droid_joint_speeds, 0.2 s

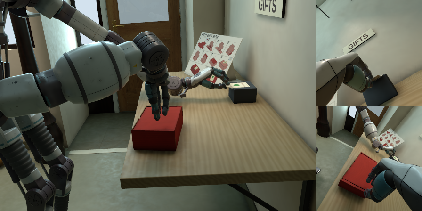R joints 51 40 -42 95 81 -79 -51, 649 -170 151, 1 -5 -100, 7 100 -5, 22, tips 22 37 154, 30 79 155, 6 80 154. L joints 51 39 -68 68 -71 -50 135, 888 348 84, 88 14 -46, -45 -7 -89, 0, tips 22 -50 152, 30 -68 155, 5 -68 154. Torso joints 550. Base. Camera 828 -1035 517, -19 91 -36, 98 18 -7

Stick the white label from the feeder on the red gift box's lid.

[0.00, 0.01, 0.01, 0.02, 0.00, 0.00, 0.01, 0.81, 0.000, 0.000, 0.000, 0.000, 0.000, 0.000, 0.000, 0.000, 0.000, 0.03, 0.14, -0.05, 0.28, 0.01, -0.20, -0.08, 1.00, 0.000, 0.000, 0.000, 0.000, 0.000, 0.000, 0.000, 0.000, 0.000, -0.003, 0.000, 0.000, 0.00]
